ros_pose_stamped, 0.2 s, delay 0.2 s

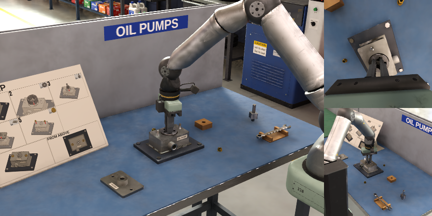R 272 -482 66, 0 0 -100, 29 96 0, 10. Base. Camera 1093 606 734, -54 -74 -39, -81 58 1
pose: {position: {x: 0.2721, y: -0.4824, z: 0.0663}, orientation: {x: 0.145, y: 0.989, z: 0.000, w: 0.000}}
gripper: {position: 0.0104}
base: {forward: 0.0000, left: 0.0000, turn_left: 0.000}

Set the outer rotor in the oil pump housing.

pose: {position: {x: 0.2721, y: -0.4825, z: 0.0586}, orientation: {x: 0.145, y: 0.989, z: -0.001, w: 0.000}}
gripper: {position: 0.0150}
base: {forward: -0.0001, left: 0.0000, turn_left: 0.000}
